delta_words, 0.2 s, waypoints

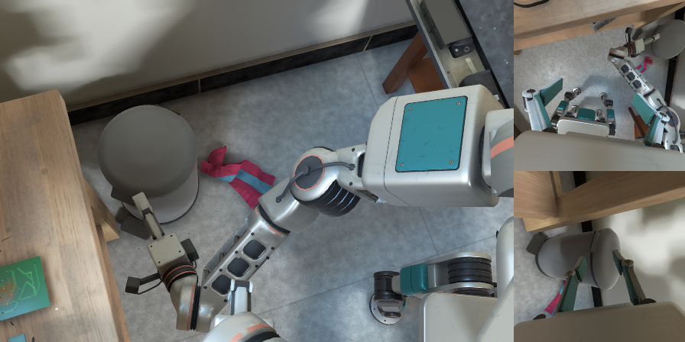R -136 1146 251, -43 46 77, -23 -89 40, 59. L 32 726 -31, 0 100 0, 9 0 100, 144. Camera 1497, 8 95 29, 100 -9 0

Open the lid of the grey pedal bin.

R left 22 down 16 near 10 ccw 1 L right 0 tipaway 0
